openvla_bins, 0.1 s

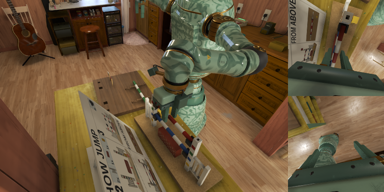R -29 -543 1047, 1 76 65, -32 -62 72, 110. L 83 65 521, -1 74 67, 87 -33 37, 27. Base. Camera 559, -1 -76 -65

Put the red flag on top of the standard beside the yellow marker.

128 128 128 128 128 128 255 127 122 123 128 128 128 63 128 128 128
